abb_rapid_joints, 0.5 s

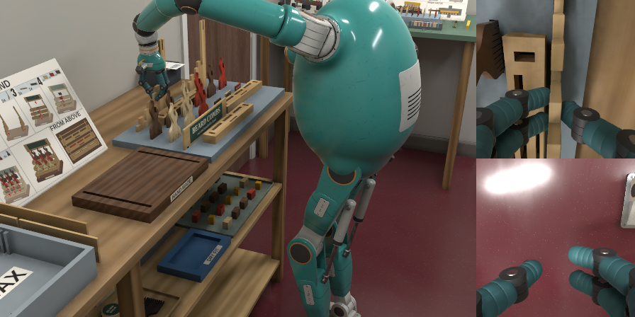R joints -3 59 -74 90 7 -31 -15, 12 -390 490, 0 -2 -100, 0 100 -2, 21, tips 0 -20 146, 12 18 146, -12 18 146. L joints 113 67 -122 85 -54 58 32, 515 305 964, 3 -14 -99, 99 17 0, 4, tips 0 10 146, 12 -11 147, -12 -11 147. Torso joints 487. Base. Camera -686 1664 1586, 49 -76 -43, -84 -54 -1
T_ROB_R: MoveAbsJ [-3.1,59.4,-74.0,90.2,7.2,-31.3,-15.2], vmax, fine, tool0;
T_ROB_R: g_MoveTo 21.0;
T_ROB_R: Set_thumb [0.0,-19.6,145.7];
T_ROB_R: Set_index [11.5,18.4,146.5];
T_ROB_R: Set_middle [-11.5,18.4,146.5];
T_ROB_L: MoveAbsJ [112.7,67.2,-122.3,85.4,-53.9,58.4,32.3], vmax, fine, tool0;
T_ROB_L: g_MoveTo 4.1;
T_ROB_L: Set_thumb [0.0,10.3,145.6];
T_ROB_L: Set_index [11.5,-11.0,146.6];
T_ROB_L: Set_middle [-11.5,-10.8,146.5];
Set_torso [487.0];
Set_base [0.0,0.0,0.0];

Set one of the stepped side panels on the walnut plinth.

T_ROB_R: MoveAbsJ [-3.1,59.5,-73.7,90.4,6.9,-31.4,-15.1], vmax, fine, tool0;
T_ROB_R: g_MoveTo 21.2;
T_ROB_R: Set_index [11.5,18.3,146.4];
T_ROB_R: Set_middle [-11.5,18.3,146.4];
T_ROB_L: MoveAbsJ [117.7,68.5,-123.3,85.4,-52.1,62.2,31.8], vmax, fine, tool0;
T_ROB_L: g_MoveTo 0.0;
T_ROB_L: Set_thumb [0.0,-11.7,132.9];
T_ROB_L: Set_index [11.5,8.3,137.5];
T_ROB_L: Set_middle [-11.5,6.8,138.7];
Set_torso [485.9];
Set_base [-0.1,-0.1,0.0];
